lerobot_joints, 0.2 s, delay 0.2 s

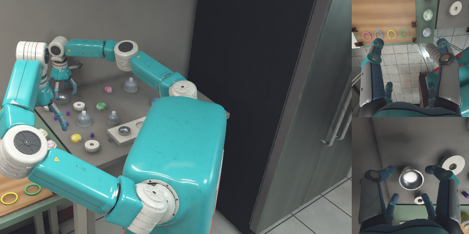R joints 88 58 -90 44 -74 84 89, 601 -465 51, 0 -1 -100, -7 100 -1, 81, tips 0 -48 123, 47 0 123, 0 47 124, -47 0 123. L joints 117 42 -67 85 -62 107 -14, 411 75 301, 0 0 -100, 0 -100 0, 126, tips 0 73 123, 73 0 123, 0 -73 123, -73 0 123. Torso joints 360. Base. Camera -93 958 1023, 11 -82 -57, -98 -20 10
{"right_j1.pos": 88.4, "right_j2.pos": 57.8, "right_j3.pos": -89.6, "right_j4.pos": 44.4, "right_j5.pos": -73.9, "right_j6.pos": 84.1, "right_j7.pos": 89.1, "right_grip.pos": 65, "right_thumb_x.pos": 0.0, "right_thumb_y.pos": -47.6, "right_thumb_z.pos": 123.2, "right_index_x.pos": 47.2, "right_index_y.pos": 0.0, "right_index_z.pos": 123.0, "right_middle_x.pos": 0.0, "right_middle_y.pos": 47.2, "right_middle_z.pos": 123.6, "right_ring_x.pos": -47.1, "right_ring_y.pos": 0.0, "right_ring_z.pos": 123.5, "left_j1.pos": 117.5, "left_j2.pos": 41.9, "left_j3.pos": -66.5, "left_j4.pos": 85.3, "left_j5.pos": -61.7, "left_j6.pos": 106.7, "left_j7.pos": -14.5, "left_grip.pos": 100, "left_thumb_x.pos": 0.0, "left_thumb_y.pos": 72.7, "left_thumb_z.pos": 123.1, "left_index_x.pos": 72.8, "left_index_y.pos": 0.0, "left_index_z.pos": 123.1, "left_middle_x.pos": 0.0, "left_middle_y.pos": -72.8, "left_middle_z.pos": 123.1, "left_ring_x.pos": -72.8, "left_ring_y.pos": 0.0, "left_ring_z.pos": 123.1, "t1.pos": 359.7, "forward.pos": 0.0, "left.pos": 0.0, "turn_left.pos": 0.0}

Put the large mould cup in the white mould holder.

{"right_j1.pos": 87.3, "right_j2.pos": 57.8, "right_j3.pos": -89.5, "right_j4.pos": 45.2, "right_j5.pos": -73.9, "right_j6.pos": 82.8, "right_j7.pos": 89.5, "right_grip.pos": 58, "right_thumb_x.pos": 0.0, "right_thumb_y.pos": -42.6, "right_thumb_z.pos": 123.2, "right_index_x.pos": 42.2, "right_index_y.pos": 0.0, "right_index_z.pos": 123.0, "right_middle_x.pos": 0.0, "right_middle_y.pos": 43.2, "right_middle_z.pos": 123.6, "right_ring_x.pos": -42.1, "right_ring_y.pos": 0.0, "right_ring_z.pos": 123.5, "left_j1.pos": 117.5, "left_j2.pos": 41.8, "left_j3.pos": -66.6, "left_j4.pos": 85.2, "left_j5.pos": -61.8, "left_j6.pos": 106.8, "left_j7.pos": -14.5, "left_grip.pos": 100, "left_thumb_x.pos": 0.0, "left_thumb_y.pos": 72.7, "left_thumb_z.pos": 123.1, "left_index_x.pos": 72.8, "left_index_y.pos": 0.0, "left_index_z.pos": 123.1, "left_middle_x.pos": 0.0, "left_middle_y.pos": -72.8, "left_middle_z.pos": 123.1, "left_ring_x.pos": -72.8, "left_ring_y.pos": 0.0, "left_ring_z.pos": 123.1, "t1.pos": 359.7, "forward.pos": -0.9, "left.pos": 0.0, "turn_left.pos": 0.0}
